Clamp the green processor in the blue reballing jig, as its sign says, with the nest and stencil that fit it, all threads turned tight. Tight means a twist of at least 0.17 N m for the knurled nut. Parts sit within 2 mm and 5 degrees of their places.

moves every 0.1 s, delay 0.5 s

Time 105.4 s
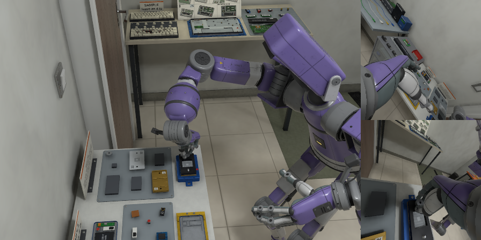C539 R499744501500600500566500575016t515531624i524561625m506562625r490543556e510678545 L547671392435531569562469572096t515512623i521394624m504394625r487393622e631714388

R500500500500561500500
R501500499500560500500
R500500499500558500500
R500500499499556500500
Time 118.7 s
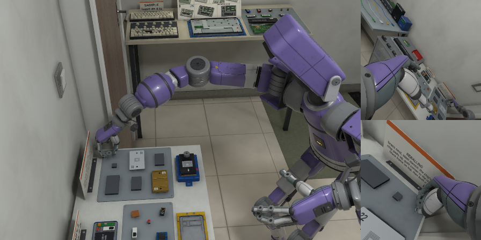C539 R424752511500600500403500477017t515531624i524562625m506562625r490540564e510690557 L547671392435531569562469572096t515512623i521394624m504394625r487393622e631714388

R500492500
R500491500r500501498
R500490500
R500491500
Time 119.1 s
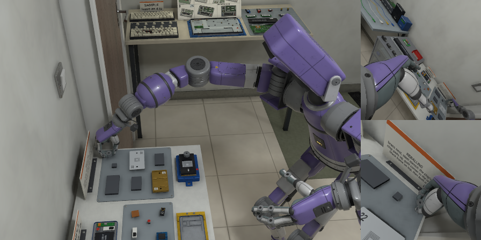C539 R424752511500600500403500477016t515531624i524562625m506562625r490540560e510690557 L547671392435531569562469572096t515512623i521394624m504394625r487393622e631714388

R500493500r500501498
R500496500
hold
Rr500501499
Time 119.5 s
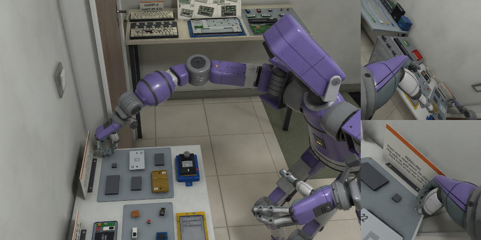C539 R424748511500600500403500477016t515531624i524562625m506562625r490541558e510688557 L547671392435531569562469572096t515512623i521394624m504394625r487393622e631714388

hold
hold
R505497498500499500500
R512493495500498500500e503490510
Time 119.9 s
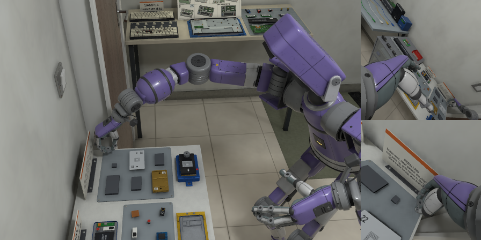C539 R424746511500600500403500477016t515531624i524562625m506562625r490542555e510687557 L547671392435531569562469572096t515512623i521394624m504394625r487393622e631714388

R524489491500496500500e505486519
R535487487500495500500e508486524
R544487484500494499500e509487525
R551488482500493499500e510489525
R552491481500493500500e509492521
R553496480500494499500e507494515
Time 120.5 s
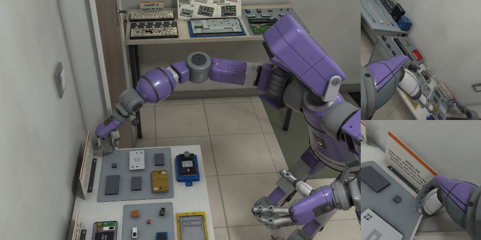C539 R427744510500600500403500475016t515531624i524562625m506562625r490543555e511684562 L547671392435531569562469572096t515512623i521394624m504394625r487393622e631714388

R552498480500494499500
R552499481500493499500
R552500481500493499500
R552500480500493499500
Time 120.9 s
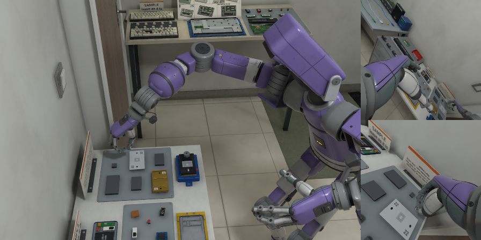C539 R446739503499600500406499466016t515531624i524562625m506562625r490543555e515680572 L547671392435531569562469572096t515512623i521394624m504394625r487393622e631714388

R551500480500494499500e500493497
R552500480500494499500
R547500483500494499500
R537500486500494500500
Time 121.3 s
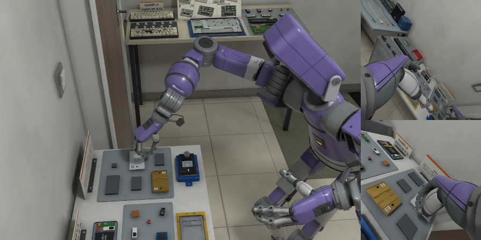C539 R469738495499600500410499457016t515531624i524562625m506562625r490543555e517678576 L547671392435531569562469572096t515512623i521394624m504394625r487393622e631714388

R525502491500496500500
R514504495500497499500
R506505497
R502505499
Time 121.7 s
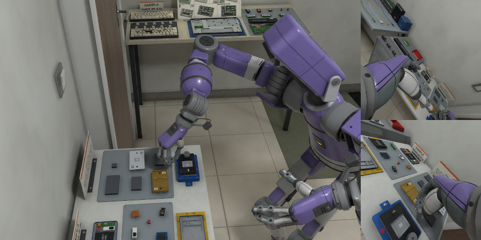C539 R490738486500600500414500449016t515531624i524562625m506562625r490543555e517676574 L547671392435531569562469572096t515512623i521394624m504394625r487393622e631714387

R500505500
R500504500
R499503500
hold
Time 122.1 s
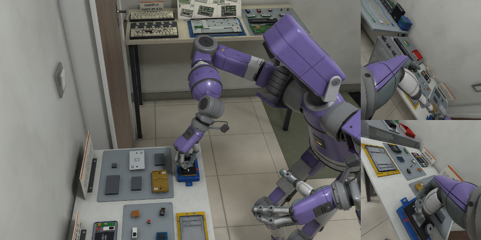C539 R500739483500600500417500444016t515531624i524562625m506562625r490543555e516676572 L547671392435531569562469572096t515512623i521394624m504394625r487393622e631714388

hold
hold
hold
hold
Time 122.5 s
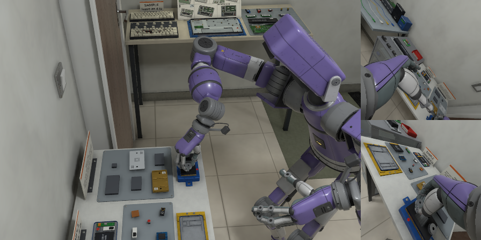C539 R500741483500600500417500444016t515531624i524562625m506562625r490543555e516677571 L547671392435531569562469572096t515512623i521394624m504394625r487393622e631714388

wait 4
R501500501
R501501501
R500502501
R500503500
R500503500
R500502500
R500502500
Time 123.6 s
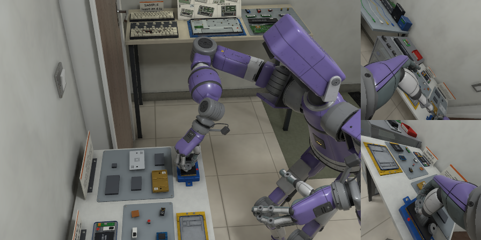C539 R500742483500600500417500444016t515531624i524562625m506562625r490543555e516677572 L547671392435531569562469572096t515512623i521394624m504394625r487393622e631714388

hold
hold
R500500500501510500500t500517494i498491497
R500500500501522500500t500519494i498490497m500491497e494493479
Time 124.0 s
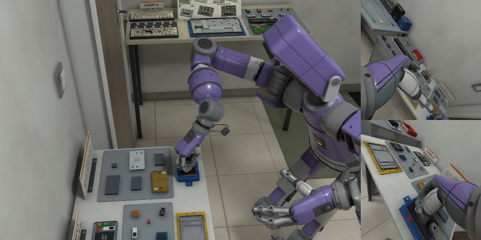C539 R500743483500600500417500444016t515531624i524562625m506562625r490543555e515678571 L547671392435531569562469572096t515512623i521394624m504394625r487393622e631714388

R500501500500539500500m500491496
R499501500500553500500t502519494e490491448
R499500500501561500500
R500500500501562500500e496497441
R500501500501561501500e501494446
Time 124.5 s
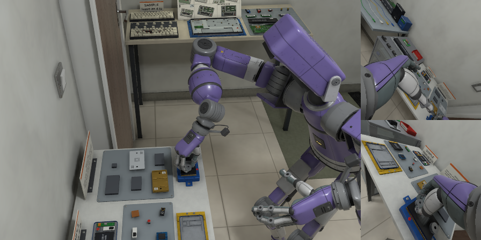C539 R500743483500600500412500452016t515531624i524562625m506562625r490543555e514677567 L547671392435531569562469572096t515512623i521394624m504394625r487393622e631714388

R500500500501560501500
R500500500500562501500
R500500500500561500500
R500500500500561500500
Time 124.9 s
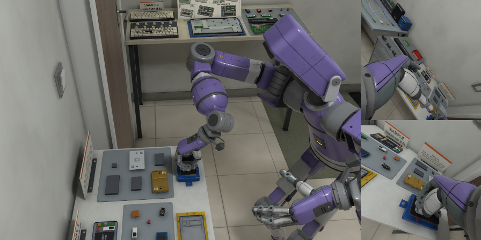C539 R500743483501600500404501527016t514531624i524561625m506561625r490543555e511674545 L547671392435531569562469572096t515512623i521394624m504394625r487393622e631714387

R500500500500561500500
R500500500500562501500
R500500500500560501500
R500500500500561500500e497506513
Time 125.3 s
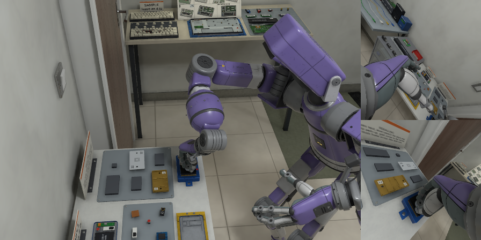C539 R500743483500600500461500592016t514531624i524561625m506562625r490543555e512677529 L547671392435531569562469572096t515512623i521394624m504394625r487393622e631714388

R500500500499562500500
R500500500500561500500t503520493
R500500500500560500500
R500500500500560500500
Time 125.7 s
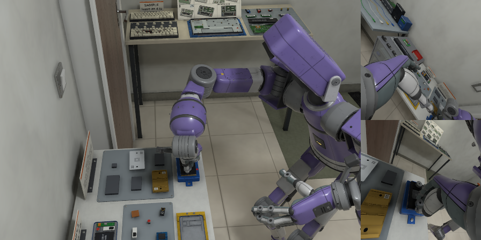C539 R500743483500600500547500588016t514531624i524561625m506562625r490543555e511683527 L547671392435531569562469572096t515512623i521394624m504394625r487393622e631714388

R500500500500561500500e503496556
R500500500499561500500
R500500500499560500500
R500500500500558500500
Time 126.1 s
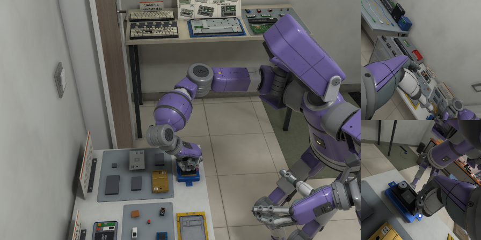C539 R500743483500600500598500518016t515531624i524561625m506562625r490543555e509685540 L547671392435531569562469572096t515512623i521394624m504394625r487393622e631714388

R500500499500554500500
R501500499499539500500e511488524
R501500499498517500500
hold
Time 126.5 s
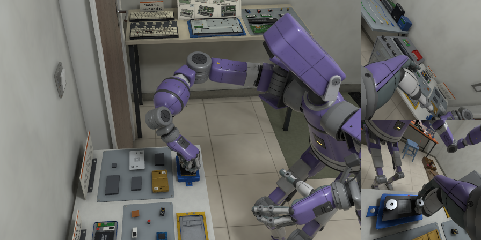C539 R500743483500600500575501434016t515531624i524561625m506562625r490543555e512683563 L547671392435531569562469572096t515512623i521394624m504394625r487393622e631714388

hold
R500500499501497500500t503519494i499491497m499492497
R500500499501494500500t502508498i499496499m500496499
R500500499501486500500t500499500i500501500m501500500
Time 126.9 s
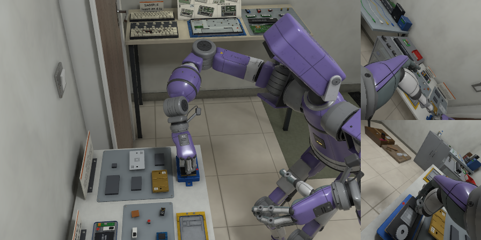C539 R500743483500600500520500402016t514531624i524561625m506562625r490543555e516680574 L547671393435531569562469572096t515512623i521394624m504394625r487393622e631714388

R500500499500476500500m500501500
R500501500500460500500t499499500i500502500m500502500
R500501500500446500500t499499500i500502500m500503500
R500500499500439500500t499498500i500503500m500503500
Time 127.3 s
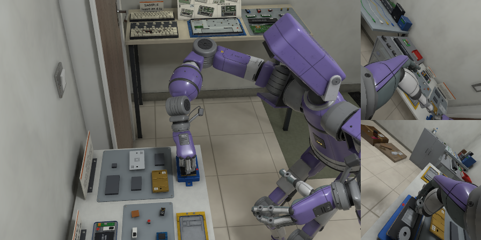C539 R500743483500600500521500402016t514530624i524561625m506561625r490543555e516680574 L547671392435531569562469572096t515512623i521394624m504394625r487393622e631714388

R500500499500438500500m500503500e490502441
R500500500501438500500i500502500r500499502
R500500500501438501500i500502500r500498505
R499500500501438501500t501500500r500499505
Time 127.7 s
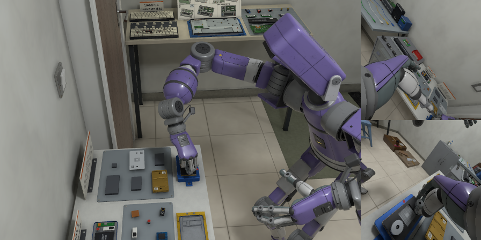C539 R500743483500600500561500420021t515528624i524563625m506563625r490543555e512684563 L547671392435531569562469572096t515512623i521394624m504394625r487393622e631714388

R499500500501438501500r500499506e506488457
R500499500501439501500r500499506e509477465
R500498500501439501500e511469473
R499500501501439501500m500501500
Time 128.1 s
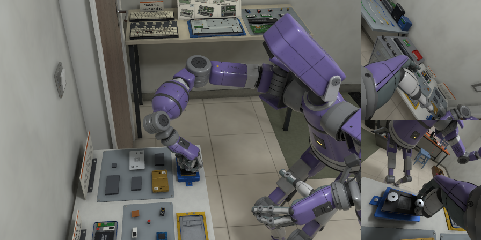C539 R500743483500600499600500498025t514526624i524566625m506567625r490542556e509685540 L547671392435531569562469572096t515512623i521394624m504394625r487393622e631714388

R499500501501438501500r500500501e506479497
R499500500500440500500
R500499500500440500500
R500500500500438500500e501484521
